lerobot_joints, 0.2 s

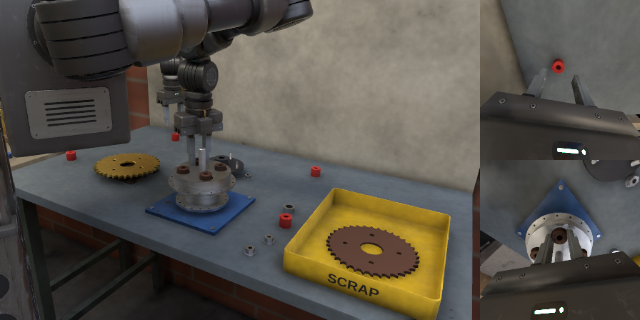R joints 100 -12 -109 111 -68 2 120, 350 46 113, 0 0 -100, 100 3 0, 27. L joints 102 65 -125 94 -65 3 45, 459 527 73, 0 0 -100, -96 -28 0, 49. Torso joints 751. Base. Camera -16 -802 471, 46 81 -36, 87 -49 3
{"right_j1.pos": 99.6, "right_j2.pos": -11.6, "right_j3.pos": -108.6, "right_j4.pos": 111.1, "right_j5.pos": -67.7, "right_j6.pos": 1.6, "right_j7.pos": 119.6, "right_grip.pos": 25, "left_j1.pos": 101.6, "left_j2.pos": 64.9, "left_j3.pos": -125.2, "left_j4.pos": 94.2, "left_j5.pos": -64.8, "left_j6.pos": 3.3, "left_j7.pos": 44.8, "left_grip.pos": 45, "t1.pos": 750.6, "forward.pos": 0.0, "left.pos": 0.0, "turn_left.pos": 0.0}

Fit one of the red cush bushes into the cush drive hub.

{"right_j1.pos": 103.6, "right_j2.pos": -10.7, "right_j3.pos": -105.6, "right_j4.pos": 113.0, "right_j5.pos": -68.3, "right_j6.pos": 5.4, "right_j7.pos": 121.0, "right_grip.pos": 0, "left_j1.pos": 96.5, "left_j2.pos": 64.1, "left_j3.pos": -122.9, "left_j4.pos": 91.5, "left_j5.pos": -62.7, "left_j6.pos": 2.3, "left_j7.pos": 43.5, "left_grip.pos": 45, "t1.pos": 751.5, "forward.pos": 0.0, "left.pos": 0.0, "turn_left.pos": 0.0}
